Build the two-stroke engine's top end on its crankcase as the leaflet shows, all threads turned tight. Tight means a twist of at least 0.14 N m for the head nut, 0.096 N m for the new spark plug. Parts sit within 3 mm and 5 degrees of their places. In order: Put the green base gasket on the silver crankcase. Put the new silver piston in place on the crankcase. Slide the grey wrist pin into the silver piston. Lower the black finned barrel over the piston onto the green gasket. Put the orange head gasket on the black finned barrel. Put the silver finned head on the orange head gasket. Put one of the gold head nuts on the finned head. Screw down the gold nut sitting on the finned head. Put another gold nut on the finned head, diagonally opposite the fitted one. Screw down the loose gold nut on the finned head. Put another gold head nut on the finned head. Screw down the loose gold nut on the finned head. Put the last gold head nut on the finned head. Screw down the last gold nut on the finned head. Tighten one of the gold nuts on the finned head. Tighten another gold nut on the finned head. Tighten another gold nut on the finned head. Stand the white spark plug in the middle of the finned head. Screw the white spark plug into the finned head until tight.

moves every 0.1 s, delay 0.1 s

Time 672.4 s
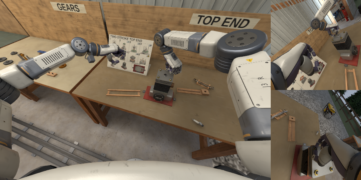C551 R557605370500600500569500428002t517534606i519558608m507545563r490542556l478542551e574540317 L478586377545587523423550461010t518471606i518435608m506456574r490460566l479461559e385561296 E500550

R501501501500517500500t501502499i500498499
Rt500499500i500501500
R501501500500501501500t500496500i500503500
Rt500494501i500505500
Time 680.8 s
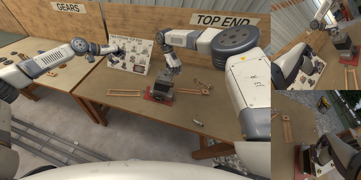C551 R557605370500600500575500434011t517529607i517565608m506543573r490539564l479539558e571534316 L478586377545587522423550461010t518471606i518435608m506456574r490460566l479461559e385561296 E500550

R502498498500440500500m500500501r500500502
R502500499499440500500e534481484
R502501500499440500500r500501501e544494483
R501501501500441500500
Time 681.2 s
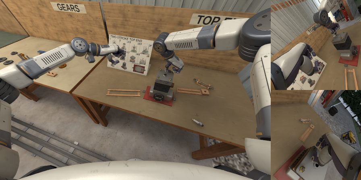C551 R558604370500600499599500514010t517529607i517565608m506543574r490540565l478539559e585526310 L478586377545587522423550461010t518471606i518435608m506456574r490460566l479461559e385561296 E500550

R501501501500441500500e550503477
R500500500500440500500
R501500500500441501500
R501500501500441501500
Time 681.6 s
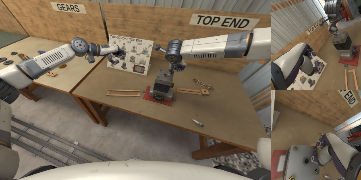C551 R558605370500600499564500577010t517529607i517565608m507543574r490540566l478539559e600527303 L478586377545587522423550461010t518471606i518435608m506456574r490460566l479461559e385561296 E500550

R501500502500442501500
R501500502501448501500e529510475
R501501502501455501500
R500500501500461501500
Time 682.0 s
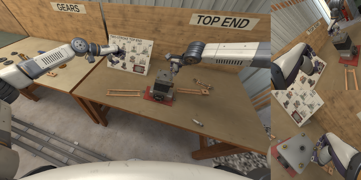C551 R558604371500600500485500599010t517529607i517565608m507543574r490540566l478539559e617532290 L478586377545587522423550461010t518471606i518435608m506456574r490460566l479461559e385561296 E500550

R500501501500463500500
R500500502500464500500e508521497
R500500502500465500500e508533499
R500501501500463500500e503540505
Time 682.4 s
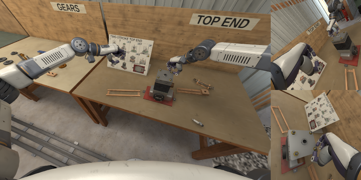C551 R558604371501600500438501579010t517529607i517565608m507543574r490540566l478539559e621540288 L478586377545587522423550461010t518471606i518435608m506456574r490460566l479461559e385561296 E500550

R500502501500459500500e497544509
R499502501500456500500e488544516 Le500502499
R498502500500451500500
R498502500500446501500t500502500i500498500
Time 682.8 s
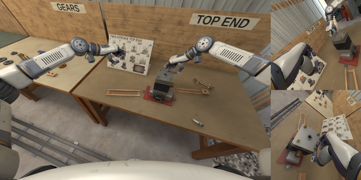C551 R558605371501600500404501529010t517529607i517565608m507543574r490540566l478539559e616557294 L478586377545587523423550461010t518471606i518435608m506456574r490460566l479461559e385562296 E500550

R498501500500458501500t500505500i500495500
R498500500500479500500
Ri500495500
Ri500495500
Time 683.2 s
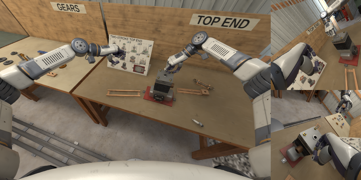C551 R557606371500600500400500491004t517533607i518561608m507543574r490540566l478539559e609559301 L478587377545587522423550461010t518471606i518435608m506456574r490460566l479461559e386562296 E500550

Rt500502500i500495500
Rt500498499i500499499
Rt501501498i501496497m500500499r500500499l500500499
Rt501504497i501494496m500500497r500500497l501500497
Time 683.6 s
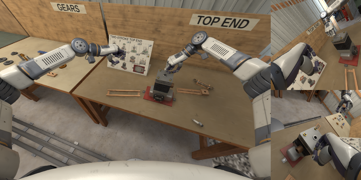C551 R557606371500600500400500491003t517533606i518559608m507543574r490540566l478539559e609559301 L478587377545587522423550461010t518471606i518435608m506456574r490460566l479461559e385562296 E500550

Rt501506497i502493496
Rt500506497i501492496m500500497r500500497
Rm500500497r500500497l501500498
Rt500506498i501491496m500500497l501500498
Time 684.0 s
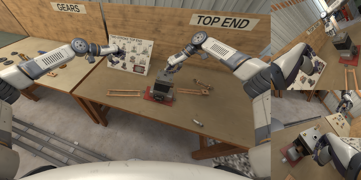C551 R557606371500600500400500491002t518534605i518559608m507544570r490540562l479539556e608559301 L478587377545587522423550461010t518471606i518435608m506456574r490460566l479461559e385562296 E500550

Rm500500497r500500497l500500498
Rm500500497r500500497l500500498
Rm500500497l500500498
Rt501509495i502489493m500500497r500501498l500501498
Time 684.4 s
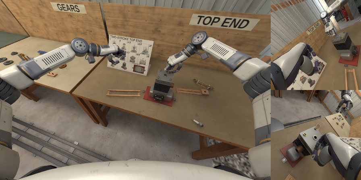C551 R557606371500600500400500491002t518534606i518558608m507544566r491540559l479539554e609559301 L478587377545587522423550461010t518471606i518435608m506456574r490460566l479461559e385562296 E500550

Rt502515491i504483489m500501498
R502501500500507500500t502517490i504482488l500501499
R502501500500527500500t502518490i504481488m500501499r499501499l500501499
R503501500500544500500
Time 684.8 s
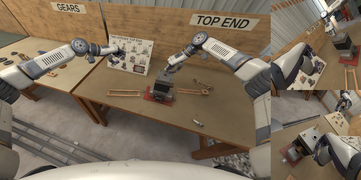C551 R557606371501600500400501499002t518534606i518558608m507544564r491541557l479540552e609559301 L478587377545587522423550461010t518471606i518435608m506456574r490460566l479461559e386562296 E500550

R503501500501550500500r499501499l500501499e531490470
R503501500501548500500i504481487m500500499r500501499
R503501500500545501500
R503501499500544501500
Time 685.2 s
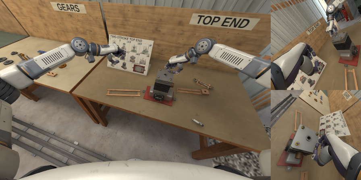C551 R557605371501600500421501561002t518535606i518558608m507545563r490542556l478542551e620555291 L478586377545587522423550461010t518471606i518435608m506456574r490460566l479461559e385562296 E500550

R503501499500543501500
R502501499500543500500
R502501499500544500500
R502501499500547500500
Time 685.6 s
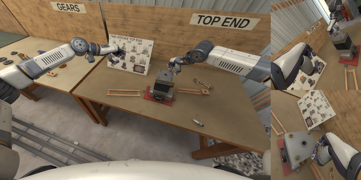C551 R558605371500600499477501597002t518535606i518558608m507545563r490542556l478542551e622551288 L478586377545587522423550461010t518471606i518435608m506456574r490460566l479461559e385561296 E500550

R502501498500552500500
R502501498500555499500
R502501498500556499500
R501501498500557500500e463502532
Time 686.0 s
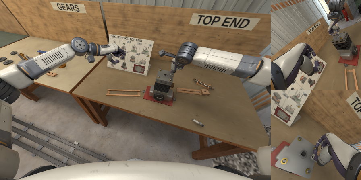C551 R558605370500600500541500591002t518535606i518558608m507545563r490542556l478542551e616551295 L478586377545587522423550461010t518471606i518435608m506456574r490460566l479461559e385561296 E500550

R501501498500558500500
R501501498500557499500e457496529 Le500500500
R500501498499557499500e456484525
R500501498499557499500e455473521
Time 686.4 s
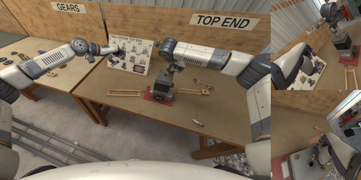C551 R558605370500600500597500523002t517534606i518558608m507545563r490542556l478542551e595549310 L478586377545587522423550461010t518471606i518435608m506456574r490460566l479461559e385562296 E500550

R500501498500557500500e455474518
R500501498500553500500e460477512
R500500498500542500500e469485508
R500500498500534500500e476493506
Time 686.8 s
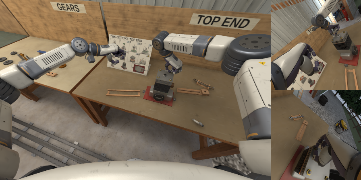C551 R557605370500600500589500454003t514534606i519558609m507545563r490542556l478542551e579540315 L478586377545587522423550461010t518471606i518435608m506456574r490460566l479461559e385561295 E500550

R500500498500531500500e480499505
R499501498500528500500e485503503
R499501498500526501500t509520488i504481486r500501500e487502503
R498501497500523501500e484493502
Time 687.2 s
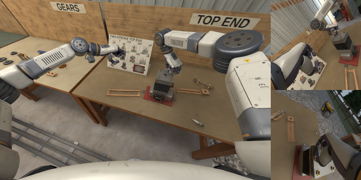C551 R557605370500600500563499423003t510534607i519558609m507545563r490542556l478542551e572540317 L478586377545587522423550461010t518471606i518435608m506456574r490460566l479461559e385561296 E500550

R498500498501516501500e486490502
R500500501501508500500t507518490i503485490
R502501502t501508496i501494497
Rt498499500i500501501
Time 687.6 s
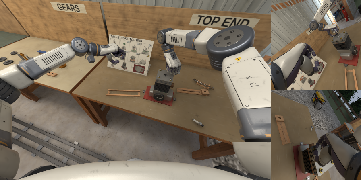C551 R557605370501600500551499414002t515533607i519557608m507545563r490543556l478542551e568538318 L478586377545587523423550461010t518471606i518435608m506456574r490460566l479461559e386562296 E500550

Rt498497500i500503501
Rt499495500i500506500
Rt502492500i499511499m500499504r500498503l500499503
Rt503494500i499508499m500499506r500497504
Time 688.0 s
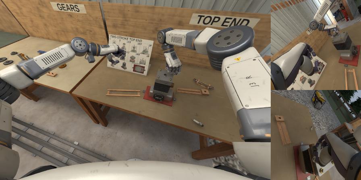C551 R557605370500600500551500414008t513530607i519561608m507545563r490543556l478542551e568538318 L478586377545587522423550461010t518471606i518435608m506456574r490460566l479461559e385561296 E500550

Rt504499500i499504500m500500507r500498506l501498506
Rm500500506r500500504
R500499500500497500500t502502499m500500506r500500503l500500503
R500498500500492500500r500500502l500500502
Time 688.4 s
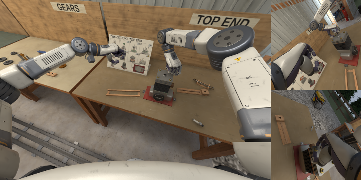C551 R557605370500600500552500415013t517527607i517567608m507544572r490541563l479540557e568538318 L478586377545587522423550461010t518471606i518435608m506456574r490460566l479461559e385561296 E500550

R500498500500490500500r500500502l500500502
R500498500500490500500r500500502
R500498500500490500500r500500502e501492498
R501498500500490500500
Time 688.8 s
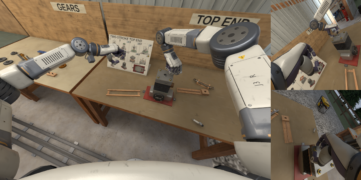C551 R557604370500600500562500422013t517528606i517567608m507544574r490540565l478539559e569536317 L478586377545587522423550461010t518471606i518435608m506456574r490460566l479461559e385561296 E500550

R500499500500493500500
hold
R500500500
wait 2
R500494499500499500500t500501500i500499499
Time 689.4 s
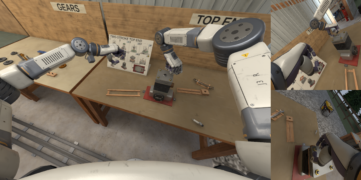C551 R557604370500600500569500427013t517528606i517567608m507544574r490540566l478539559e569534316 L478586377545587522423550461010t518471606i518435608m506456574r490460566l479461559e385562296 E500550

R498489499500496500500t500503499i500496498m500500499r500500499l500500499
R494490497500488500500t500501500i500498500m499500500r499500500l500499500
R490496495500479500500t500504499i500497499m500500498r500500499l501500499e502483495
R485500492500468500500t500499501i500501501m500500501r500500501l501500501e503478493
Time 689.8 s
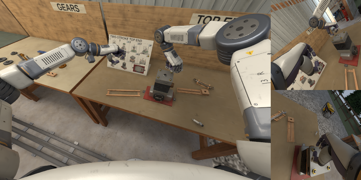C551 R555601369500600500576500436010t517529606i518564607m506544574r490540565l478539559e570529315 L478586377545587522423550461010t518471606i518435608m506456574r490460566l479461559e385561296 E500550

R481500490500460500500t500499501m500500501e505476491
R477500488500452500500l500500501e509476489
R475500487500448500500e517484490
R475500487499448500500e521489490
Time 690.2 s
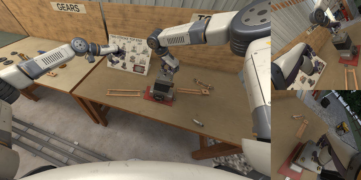C551 R547601365500600500600500490011t517529607i518565608m506544574r490540566l479539560e574520311 L478586377545587522423550461010t518471606i518435608m506456574r490460566l479461559e385561296 E500550

R476500487499450500500e526498492
R479500489500457500500e524501493
R483501492500465501500e519499493
R488503494500475501500
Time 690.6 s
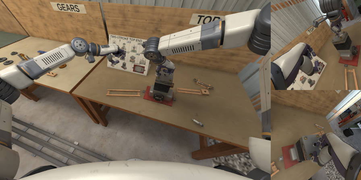C551 R539601361501600500587500549011t517529607i518565608m506544574r490540566l479539560e581520309 L478586377545587522423550461010t518471606i518435608m506456574r490460566l479461559e385562296 E500550

R492505496500483500500
R496509498500492500500
R499512500t500505500i500495500
R501510500
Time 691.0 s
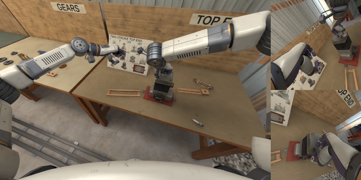C551 R535604359500600500571500570011t517529607i518565608m506544574r490540566l479539560e585520308 L478586377545587522423550461010t518471606i518435608m506456574r490460566l479461559e385562296 E500550

Ri500495500
Rt500501500i500495500
R500500500500500500500t500497500i500495500
Ri501495500
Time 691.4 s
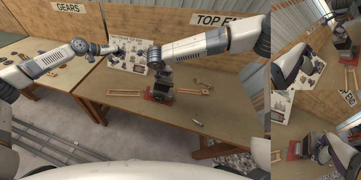C551 R535605359500600500571500570004t517533607i518559608m506544574r490540566l479539560e585521308 L478586377545587523423550461010t518471606i518435608m506456574r490460566l479461559e385562296 E500550

Rt501502498i501497498
Rt501511495i502491494m500500497r500500497l500500498
Rt502518491i503486490
Rt502518490i503484489m500500497r500500497l501500497
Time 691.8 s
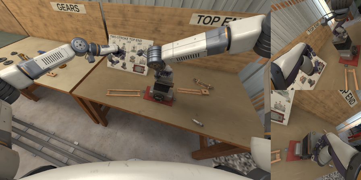C551 R535605359500600500571500570003t518533606i519556607m506544574r490540566l479539559e585521308 L478586377545587522423550461010t518471606i518435608m506456574r490460566l479461559e385562296 E500550

R500500500500503500500t502519490i504482489m500500497r500500497
R500500500500519500500i504482488m500500497r500500497l501501498
R499500500500537500500m500500497r500500497l500500498e474506511
R499501500500547500500m500500497r500500497l500500498
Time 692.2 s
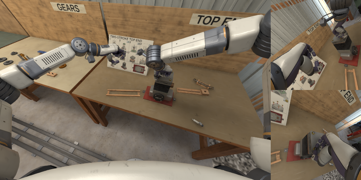C551 R535605359500600500582500557002t516534607i518557608m506544569r490540561l479540556e579522311 L478586377545587523423550461010t518471606i518435608m506456574r490460566l479461559e385562296 E500550

R499501500500547500500
R499501500500541500500t505519488m500500497r500501497l500501498e477512510
R499501500500534500500
R500501500500531500500m500500497l500501498
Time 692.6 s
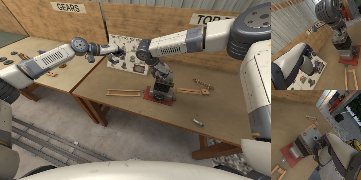C551 R535605358500600500600500500002t514534607i518557609m506544565r490541558l479540553e570527314 L478586377545587523423550461010t518471606i518435608m506456574r490460566l479461559e385561296 E500550

R500501501500530500500
R500501502500530500500m500501498r499501499l500501499
R500501502500528500500
R501501503500519500500
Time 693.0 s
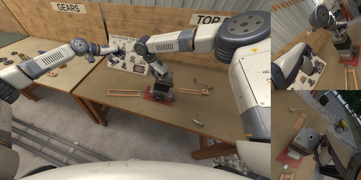C551 R534605358500600500593500464002t513534607i518557608m506544563r490541557l478541552e568531316 L478586377545587523423550461010t518471606i518435608m506456574r490460566l479461559e385562296 E500550

Rt506515492i503486491r500501499
Rt502505498i501495498r501500500
Rt500498500i500501500
Rt500496500i499504500r500499500
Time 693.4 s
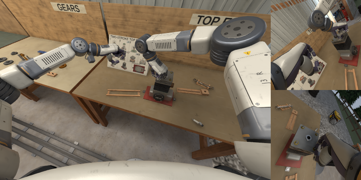C551 R534605358500600500586500448001t513534607i519556608m506545562r490542556l478542551e567533317 L478586377545587523423550461010t518471606i518435608m506456574r490460566l479461559e385562296 E500550

Rt501494500i499506500
Rt503491501i499511500m500499505r499499504l501498503
Rt503494501i499508500m500498507r500499504l500499503
Rt503499500m500499509r500501505l500498506
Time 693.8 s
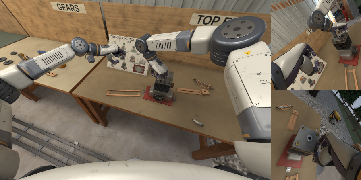C551 R534605358500600500586500448013t514526607i518565608m506544565r490541559l479540553e567533317 L478586377545587522423550461010t518471606i518435608m506456574r490460566l479461559e385562296 E500550

Rt502502499i500501500m500500506r500500505l500499504
R500500500500496500500m500501504l501499504e499495499
R500499500500492500500i500499500m500500502r500499503
R500498500500490500500m500500502r500500502
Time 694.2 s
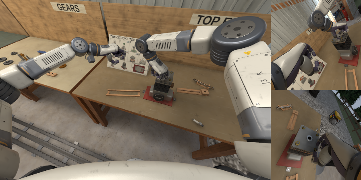C551 R534605358500600500588500452014t516527606i517567608m506544573r490540564l479539558e566531316 L478586377545587522423550461010t518471606i518435608m506456574r490460566l479461559e385562296 E500550

R500498500500490500500t501500500l500500501
R500498500500490500500
R500498500500490500500
R501499500500494500500
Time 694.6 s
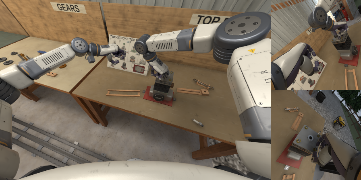C551 R535605358500600500593500463013t517527606i517567608m506543574r490540566l479539560e567530316 L478586377545587522423550461010t518471606i518435608m506456574r490460566l479461559e385562296 E500550

hold
R500500500
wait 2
R501494500500499500500t500502499i500498499
R502489499500497500500t500504499i501496498m500500498r500500498l500500498
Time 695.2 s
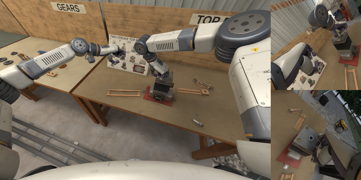C551 R535604358500600500595500468013t517527606i517567608m506543574r490540566l479539560e568529316 L478586377545587522423550461010t518471606i518435608m506456574r490460566l479461559e385562296 E500550

R506490498500491500500t500501499i500498499m499500500r500499500l501500500
R511497496500483500500t500503499i500497499m500500499r500500499l500500499
R517500495500474500500t500499501i500501501m500500501r500500501l500500501e524486490
R522500493500468500500e531484486
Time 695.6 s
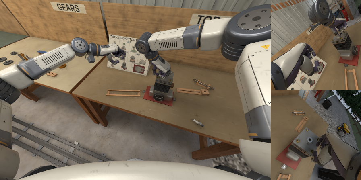C551 R538601357500600500599500485008t517530605i518563607m506543573r490540565l479539559e575525313 L478586377545587522423550461010t518471606i518435608m506456574r490460566l479461559e385562296 E500550

R525499492500463500500r500500501e538485482
R525500492500462500500e542488479
R522500493500466500500e539492479
R518501494500472500500
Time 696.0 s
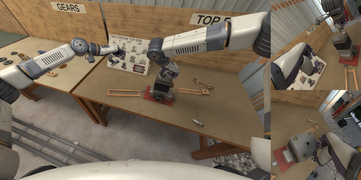C551 R547601355500600500593500536010t517529606i518565608m506543574r490540566l478539560e590519305 L478586377545587522423550461010t518471606i518435608m506456574r490460566l479461559e385562296 E500550

R512503496500480500500
R507505498500488500500e518507493
R503509499500494500500e510513500
R501512500t500505500i500495500e506514503
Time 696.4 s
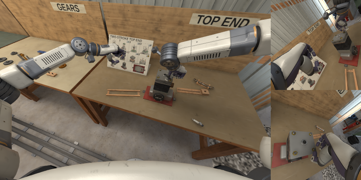C551 R552602353500600500581500558010t517529606i518565608m506543574r490540566l478539560e599522301 L478586377545587523423550461010t518471606i518435608m506456574r490460566l479461559e385561296 E500550

R500509500e501509503
Ri500495500
Rt500499500i501495500
Rt500497500i501495500
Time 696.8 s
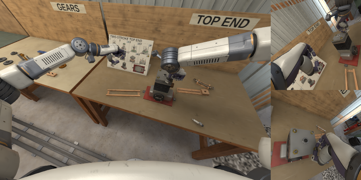C551 R552605353500600500581500559004t517533607i518560608m506543574r490540566l478539560e599524302 L478586377545587522423550461010t518471606i518435608m506456574r490460566l479461559e385562296 E500550

Ri501495500
Rt500503498i500497498
Rt501512495i501491494m500500497r500500498l501501498
Rt502518491i503486490r500500497
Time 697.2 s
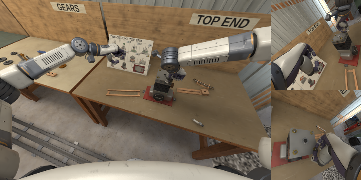C551 R552605353500600500581500559004t517531606i519556608m506543574r490540566l478539560e599524302 L478586377545587522423550461010t518471606i518435608m506456574r490460566l479461559e385561296 E500550

Rt502518491i503484489m500500497l501500497
R500500500500504500500t502519490i504482488m500500497r500500497l500500498
R500501500500522500500m500500497r500500497l500500498
R499501500500541500500m500500497l500500498
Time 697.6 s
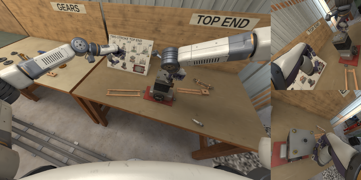C551 R552605353499600500584500555002t517534606i519557608m506543570r490540562l479540556e597524304 L478586377545587523423550461010t518471606i518435608m506456574r490460566l479461559e385562296 E500550

R499501500499552499500t503519489m500500497r500500497l501501498e470508519
R499501500499553500500
R499501500500546500500m500500497r500501497l500501498
R499501500500537500500e486510509
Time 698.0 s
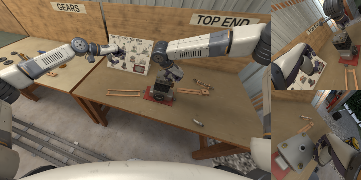C551 R552605353500600500600500497001t516534606i519557608m506543567r490540559l479540554e589527309 L478586377545587523423550461010t518471606i518435608m506456574r490460566l479461559e385561296 E500550

R500501500500531500500e487502506
R499502500499529500500i504481486m500501498r499501498l500501498e479487503
R499502500499527500500e463467500
R500502501500526500500e454460497
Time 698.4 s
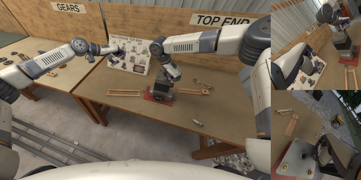C551 R551605352500600500587500451002t514534607i519557609m506544564r490541557l478541552e582528312 L478586377545587523423550461010t518471606i518435608m506456574r490460566l479461559e385562296 E500550

R501501502501520500500t506519488m500501499r500502499e464473497
R502501503501511500500t507518490i504482488r500501500
Rt504509496i502491495
Rt501500500i501500500m500499501r500499500
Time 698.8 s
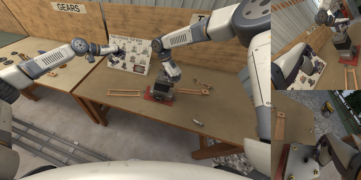C551 R551605352500600500571500429002t514534607i518557608m506545562r490543556l478542551e569516311 L478586377545587523423550461010t518471606i518435608m506456574r490460566l479461559e386562296 E500550

Rt500497500i500503500
Rt500495501i499505500
Rt501491499i498511499m500499503r500499502l500499502
R501500500t503492499m500500506r500499504l500499503
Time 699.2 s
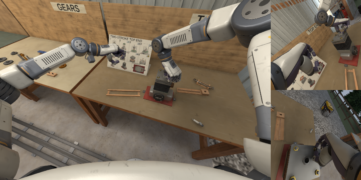C551 R551605353500600500570500429007t513530607i519560608m506544563r490542556l478542551e569517311 L478586377545587522423550461010t518471606i518435608m506456574r490460566l479461559e385561296 E500550

Rt503498499m500499507r500499507l501498506
Ri499501500m500500506
R499499500500497500500i500499500m500500505r500499503l500500503
R500499500500493500500t501501500i500498500r500500502l500500502e505501500
